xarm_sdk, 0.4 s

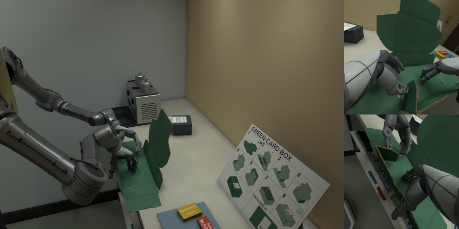R 497 -31 850, -18 -11 -98, 87 45 -21, 100, tips 9 -8 134, 25 110 135, 7 107 135, -11 110 131. L 564 94 869, -12 -76 -64, -99 13 3, 47, tips 13 -19 134, 25 -82 136, 6 -83 135, -11 -83 131. Base. Camera 376 -1119 1651, 29 85 -43, 95 -32 -1
right.set_servo_cartesian([496.7, -31.3, 850.0, -168.0, 0.7, 117.8])
right.set_gripper_position(819)
right.move_thumb(9.1, -7.6, 133.7)
right.move_index(24.7, 109.8, 135.4)
right.move_middle(6.7, 107.2, 135.2)
right.move_ring(-11.2, 110.2, 131.2)
left.set_servo_cartesian([563.8, 93.8, 868.9, 177.2, -49.8, -95.2])
left.set_gripper_position(384)
left.move_thumb(13.4, -19.2, 134.0)
left.move_index(24.5, -81.9, 135.7)
left.move_middle(6.3, -82.6, 135.4)
left.move_ring(-11.3, -83.2, 131.4)
base.move(0.0, 0.0, 0.0)

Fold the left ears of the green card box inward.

right.set_servo_cartesian([494.7, -33.4, 838.2, -164.9, 0.2, 117.9])
right.set_gripper_position(850)
right.move_thumb(9.3, -7.1, 133.9)
right.move_index(24.6, 109.8, 135.5)
right.move_middle(6.7, 128.3, 133.3)
right.move_ring(-11.2, 110.8, 131.1)
left.set_servo_cartesian([546.3, 64.2, 867.5, 172.4, -49.6, -102.8])
left.set_gripper_position(379)
left.move_thumb(13.3, -19.4, 134.0)
left.move_index(24.8, -81.8, 135.2)
left.move_middle(6.3, -82.8, 135.0)
left.move_ring(-11.3, -83.4, 131.4)
